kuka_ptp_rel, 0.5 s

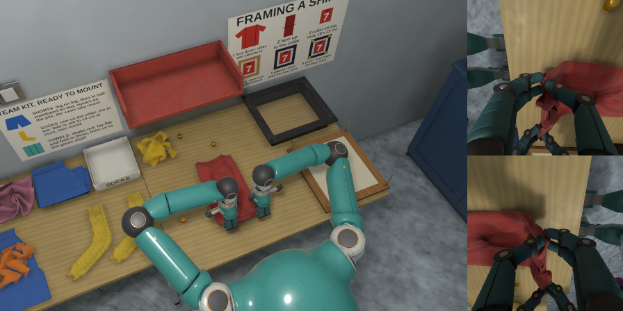R joints 123 55 -62 123 106 -99 -84, 388 -63 100, -1 0 -100, -100 -2 1, 0, tips 0 -7 142, 12 8 145, -12 9 145. L joints 142 60 -84 123 -68 83 92, 390 63 101, -1 1 -100, 100 0 -1, 0, tips 0 6 143, 12 -10 145, -12 -10 145. Torso joints 286. Base. Camera -262 344 1491, 53 -25 -81, -41 -91 1

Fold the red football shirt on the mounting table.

R: PTP_REL {A1 3.69, A2 -0.19, A3 -1.24, A4 -11.88, A5 0.81, A6 -2.76, A7 -10.17}
R: SET_index({index_x 0.0, index_y -0.9, index_z -0.4})
R: SET_middle({middle_x 0.0, middle_y -0.9, middle_z 0.3})
L: PTP_REL {A1 1.29, A2 -1.50, A3 0.15, A4 -12.31, A5 1.91, A6 4.74, A7 -9.62}
